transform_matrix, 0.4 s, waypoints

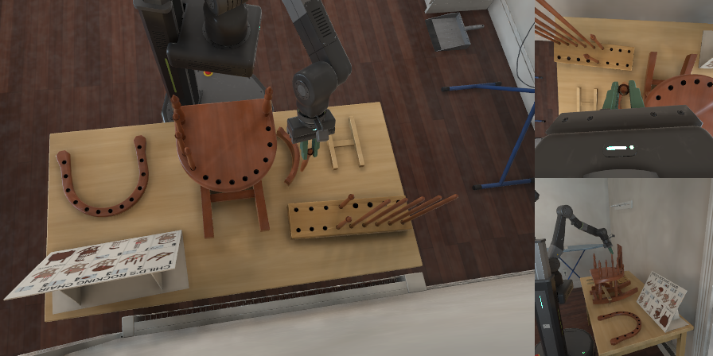R 363 -494 366, 15 -35 -92, -92 -40 0, 18. Base. Camera 231 -891 1303, 3 32 -95, 99 12 7
matrix: 0.366 -0.918 0.153 0.363 -0.849 -0.397 -0.349 -0.494 0.381 -0.002 -0.924 0.366; gripper: 0.018
base: 0.000 0.000 0.000

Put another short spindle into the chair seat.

matrix: 0.338 -0.931 0.135 0.260 -0.862 -0.364 -0.353 -0.396 0.378 0.003 -0.926 0.418; gripper: 0.000
